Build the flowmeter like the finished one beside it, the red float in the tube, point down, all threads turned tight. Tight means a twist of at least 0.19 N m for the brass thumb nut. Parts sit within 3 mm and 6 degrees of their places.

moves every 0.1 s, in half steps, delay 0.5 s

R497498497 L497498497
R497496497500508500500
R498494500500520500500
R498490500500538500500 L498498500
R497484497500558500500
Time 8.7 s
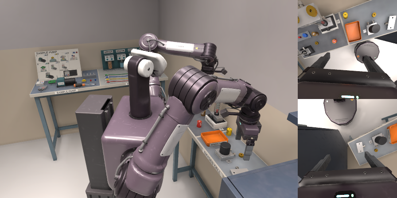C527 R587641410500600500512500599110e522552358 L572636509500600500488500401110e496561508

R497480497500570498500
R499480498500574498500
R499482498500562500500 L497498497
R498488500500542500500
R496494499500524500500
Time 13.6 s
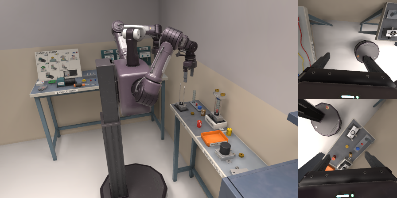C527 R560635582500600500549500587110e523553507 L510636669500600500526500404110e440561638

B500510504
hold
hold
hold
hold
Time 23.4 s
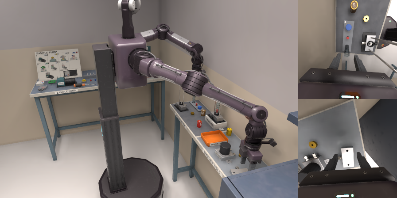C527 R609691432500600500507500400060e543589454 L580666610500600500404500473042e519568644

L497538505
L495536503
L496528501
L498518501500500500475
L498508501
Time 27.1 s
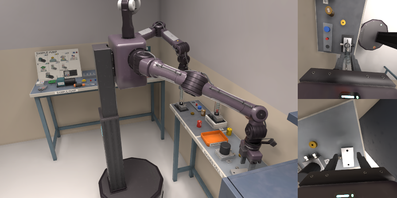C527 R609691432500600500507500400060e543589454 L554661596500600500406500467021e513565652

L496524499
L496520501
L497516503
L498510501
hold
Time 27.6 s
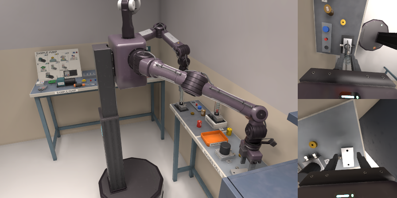C527 R609691432500600500507500400060e543589454 L554666596499600500406500466021e514568651

hold
hold
L498498501500500500513
hold
hold
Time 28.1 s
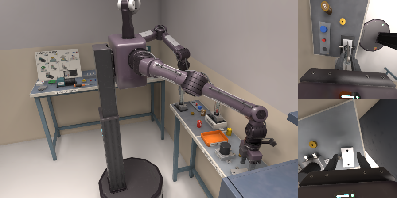C527 R609691432500600500507500400060e543589454 L554671596499600500406500466021e515571651

hold
hold
hold
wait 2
L498490501
L498480501
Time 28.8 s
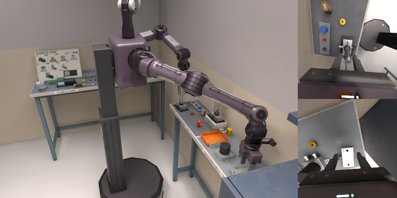C527 R609691432500600500507500400060e543589454 L554671596499600500406500466034e515571651

L496464501e496476499
L496452501500500500497
L505454503
L513468505500502500500
L529488507
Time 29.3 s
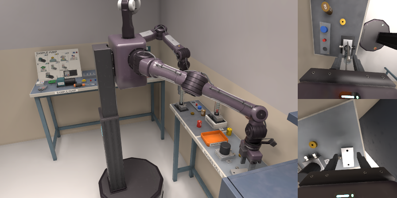C527 R609691432500600500507500400060e543589454 L554670596500600500406500466034e515571651

L547508510500502500500
L559530511500504500500
L565546510499504498500
L565554510499504498500
L560558509500504498500e530534448
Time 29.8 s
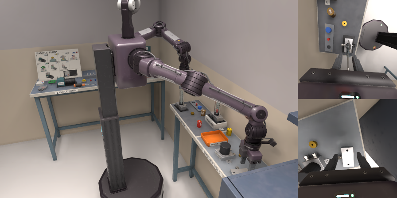C527 R609691432500600500507500400060e543589454 L557660596500600500406500467031e514565651

L552558505500504498500
L543554503500504498500
L528554503
L516552504500502500500
L505542503
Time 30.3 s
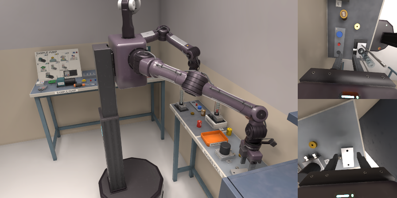C527 R609691432500600500507500400060e543589454 L574671599499600500405499470031e520571643

L500528502
L496512501
hold
hold
L498498501
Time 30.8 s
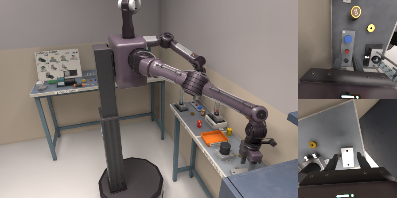C527 R609691432500600500507500400060e543589454 L583686599499600500404499473031e525581632

L498500501
L498506501
L498512501
L498522501
L496530501
L496526501
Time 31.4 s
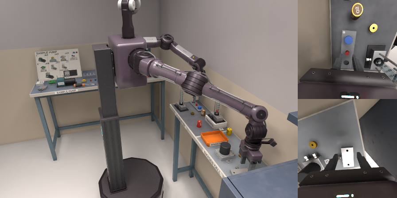C527 R609691432500600500507500400060e543589454 L584689599499600500404500473031e525584631

L496516501500500498478
L498508501
hold
hold
hold
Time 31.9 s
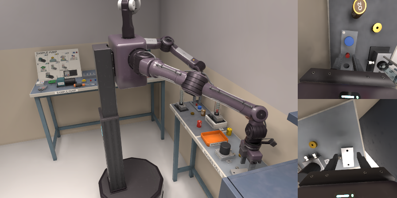C527 R609691432500600500507500400060e543589454 L584695599499600500404499473031e525587629

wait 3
L496486501
L493470502
L489448503
L477430502500498502500e496452524
L458418502500496502500e487442542
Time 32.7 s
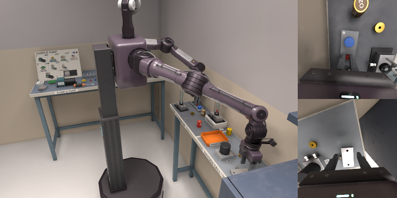C527 R609691432500600500507500400060e543589454 L584697599500600500404500473012e525589629

L440416501500496500500e477442552
L434416500500496500500e473446549
L431418497500496502500e473454541
L434416492500496502500e473454532
L436420490500496502500e476458523
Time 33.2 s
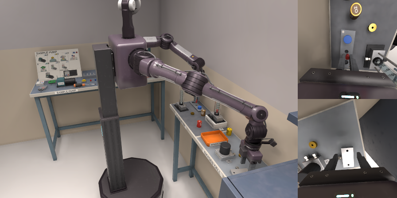C527 R609691432500600500507500400060e543589454 L582686599500600500404500472012e524581634

L445430488500496502500e477448511
L453448490e481452503
L465480493500498502500
L479508495
L488524497
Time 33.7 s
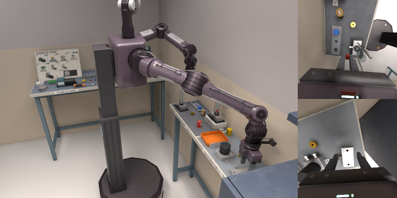C527 R609691432500600500507500400060e543589454 L565663598501600500405501469012e516566648

L496524501
L498514501
hold
hold
hold
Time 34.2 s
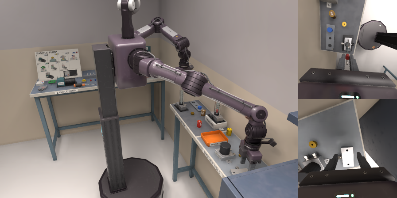C527 R608691432500600500507500400060e543589454 L554653596500600500406500466012e511558651

L498506501
L496514501
L496520501
L498522501
L498520501
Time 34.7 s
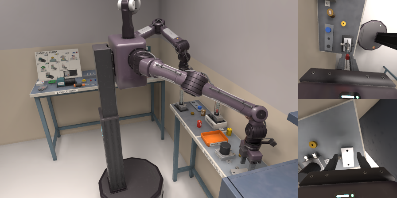C527 R609691432500600500507500400060e543589454 L554657596500600500406500466012e512560651

L498516501
L498508501
hold
hold
L496498501500500500510
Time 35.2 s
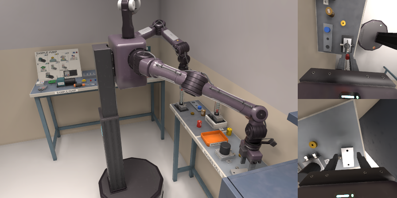C527 R609691432500600500507500400060e543589454 L554661596499600500406499466012e513562651

hold
hold
hold
L498500501
hold
hold
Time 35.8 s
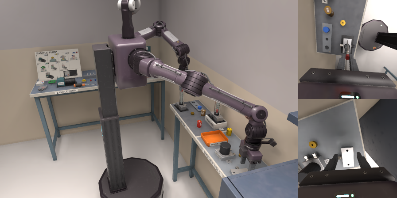C527 R609691432500600500507500400060e543589454 L554663596500600500406500466012e514564651

hold
hold
L498490501
L498482501
L505476505
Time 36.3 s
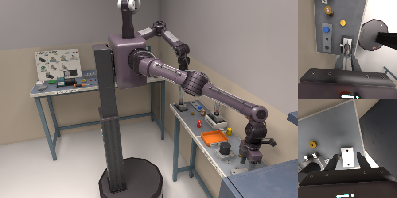C527 R609691432500600500507500400060e543589454 L554663596500600500406500466022e514564651

L516476508
L536492511e508492484
L555516510500500498523
L572536500500502500500
L579550491500504500500
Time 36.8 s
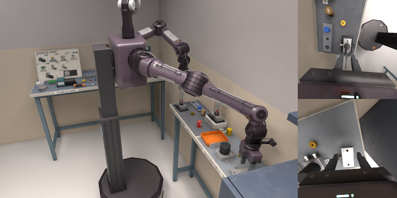C527 R609691432500600500507500400060e543589454 L554661596499600500406499466022e513563651

L578554478500506498500
L569556470500506498500
L553552468500506498500
L541550469
L527552476499502498500
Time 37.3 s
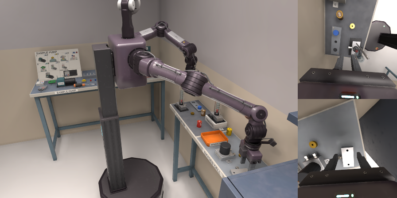C527 R609691432500600500507500400060e543589454 L569665597499600500406499467022e517564645

L514552485499504498500
L506542493
L499530498
L496514501
L496502501500500500500
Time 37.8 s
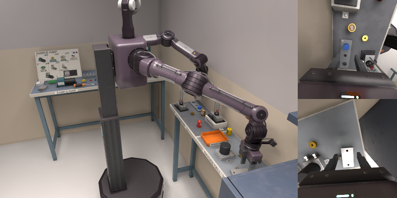C527 R609691432500600500507500400060e543589454 L585680589499600500404500472045e526577625

hold
hold
L495506503
L495514503
L496524501e500534485
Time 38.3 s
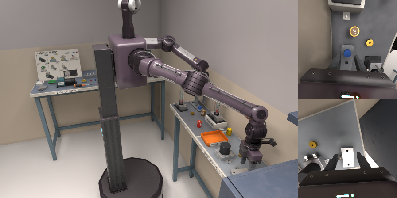C527 R609691432500600500507500400060e543589454 L587688587500600500404500473045e527584620

L496532501
L495528503
L497518503500500500477
L496508501
L496502501
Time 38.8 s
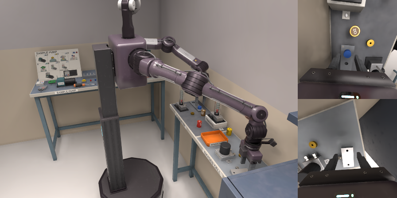C527 R609691432500600500507500400060e543589454 L587691587500600500404500473045e527586619

hold
hold
hold
hold
hold
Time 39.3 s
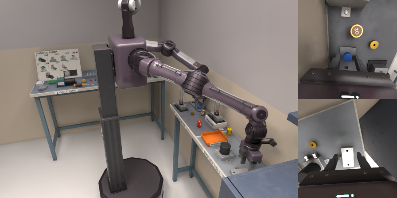C527 R609691432500600500507500400060e543589454 L587697587499600500404499473045e527592617

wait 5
L493484502
L493470502
L494450507500498498500
L490436514
L476430529500498500500
L461430540500496502500
L446430540
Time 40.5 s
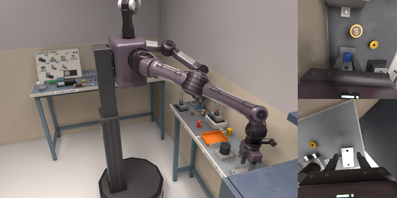C527 R609691432500600500507500400060e543589454 L587697587499600500404499473026e527591618

L436432533500496502500
L431432522500496500500e471454557
L431430511500496500500e469452548
L431430503e471448532
L435434498500498502500e472446522
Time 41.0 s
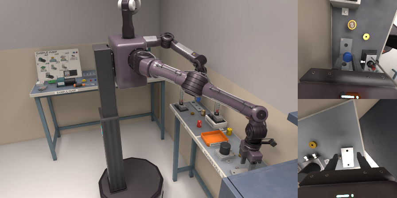C527 R609691432500600500507500400060e543589454 L582679593500600500404500471026e525579631

L442448493500496502500e478458513
L452464492e484468506
L466490496e494482499
L476512496e501492494
L486522497
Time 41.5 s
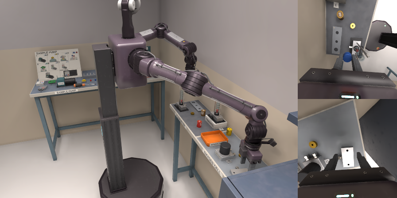C527 R609691432500600500507500400060e543589454 L565660598501600500405501468026e516565648

L494524500
L498516501
hold
hold
hold
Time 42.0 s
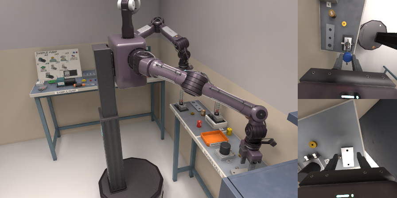C527 R609691432500600500507500400060e543589454 L554654596500600500406500466026e511557651

hold
hold
L500498502
hold
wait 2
L498504500
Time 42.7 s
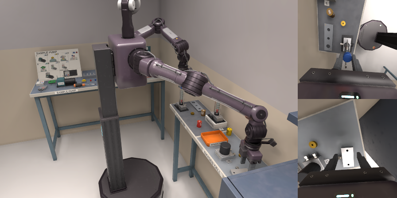C527 R609691432500600500507500400060e543589454 L554657596500600500406500466026e512559651

L498512500
L498518500
L498520501
L497518503
L498514501
hold
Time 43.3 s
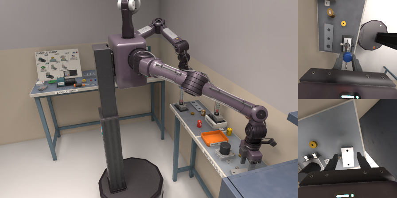C527 R609691432500600500507500400060e543589454 L554658596500600500406500466026e512559651

L498500501
hold
hold
L498500501500498500511
hold
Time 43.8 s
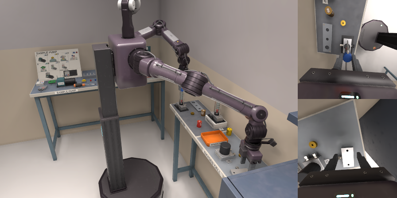C527 R609691432500600500507500400060e543589454 L554663596500600500406500466026e514562650

hold
hold
hold
hold
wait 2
R496504501500502500500
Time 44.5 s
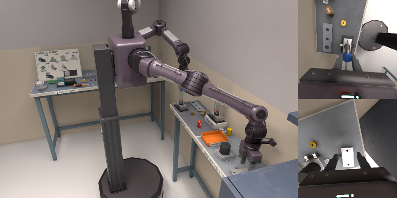C527 R609691432500600500507500400060e543589454 L554663596500600500406500466026e514562650

R496514501
R497526503
R499532504
R496528501
R495516503500500500477
R496508501
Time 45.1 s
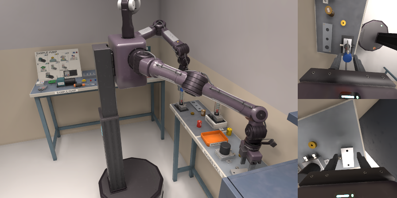C527 R609692432499600500506500400060e544590455 L554663596500600500406500466037e514562650

hold
hold
hold
hold
hold
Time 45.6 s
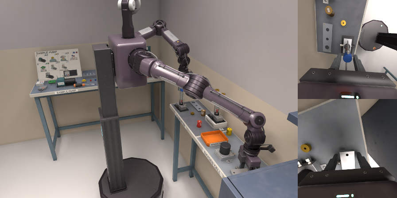C527 R609699432499600500506500400060e546595458 L554663596500600500406500466037e514562650

hold
R495496503498500500493
R495496503498500500504
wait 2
R495490503 L498494501
R495478503500502498500 L498488501
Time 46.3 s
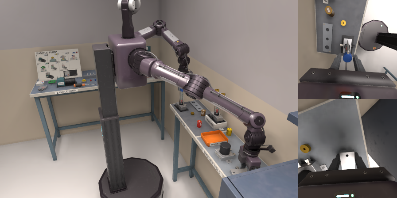C527 R609700432499600500506500400044e546595459 L554663596500600500406500466037e514562650

R494458507500506498500 L496480501
R489440512500510500500 L494470500
R481424532500514500500 L495456503493490496500
R474418553500518500500 L495444503485478492500e469484533
R465426572500520502500 L491444510482468491500e457490549
R462440583501520502500 L485454517478462488500e445502562
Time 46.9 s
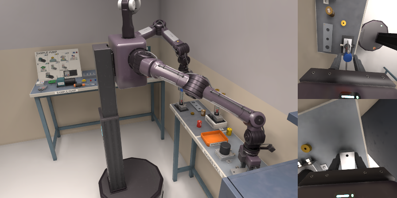C527 R609698432500600500505500400044e545594457 L554662596500600500406500466037e513562650

R462454592502520500500 L479478528475458483500e429520575
R461462595500522500500 L474500539476454481540
R459466595500522502500 L468522545475448475540
R459468597501520502500 L467536549475442469540
R461472597502520500500 L466544551476438465540
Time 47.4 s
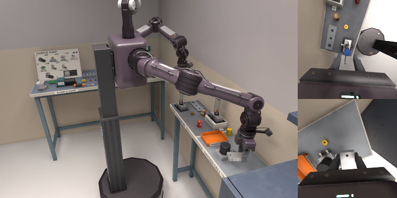C527 R604680442500600499491499400044e534584445 L553650596505600492412501452037e506558658

R463474596500520500500 L467544549481440462540
R469478581500518500500e519490513 L471538542488448466531e401556522
R475484568502514500500e521488514 L476530537493456471500e419542508
R476486560501512502500 L481526534494462474500e421542503
R479488550500510502500 L482522530497468479500e436538500
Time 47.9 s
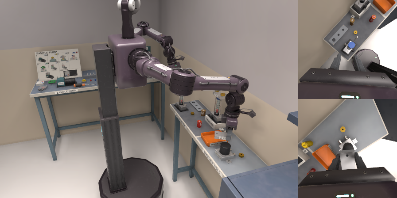C527 R594669468500600500471500404044e528582441 L547651607534591478444501417046e480569680

R484488539500508500500 L483516525501474482500e464530497
R487490534502508500500e514488512 L487512519500478484500e483528496
R488490532502508500500e515484512 L487510519500480485500e500534498
R488490532500506500500e515486514 L488510522502480484500e522540495
R485490533500506500500e517486515 L488510522502480484500e539552493
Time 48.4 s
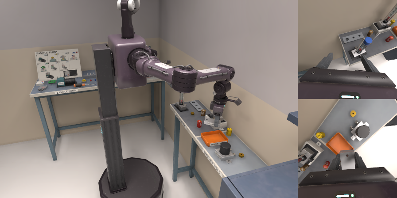C527 R586664489500600500457500410044e532580443 L540662618567574492488499401091e453585687

R485490533500506500500e517484515 L489510520502482486500e540554489
R487490534500506500500e516484517 L489506518503484488500e537554485
R487490534500508500500e518484517 L490504516503484488500e533552486
R485490533500508500500e518484519 L488504514503484488500e525554484
R486490531502506500500e516482518 L489504512503486488500e497560479
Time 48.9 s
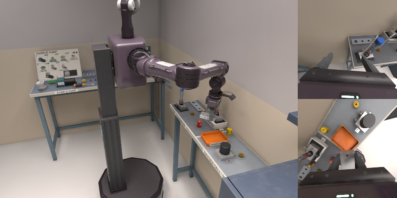C527 R583662499500600500450500413044e535578446 L535666624577564508510500401091e449594686

R485490535502506500500e517480521 L488506514502486490500e465560477
R479482559500512500500e530478536 L483506516502488492500e457542481
R470476585500518500500e541464558 L481506518501492494500e470520486
R467474599500520500500e544458569 L488504514501496496500e487506495
R466474601500520500500e540454578 L497502505e497502497
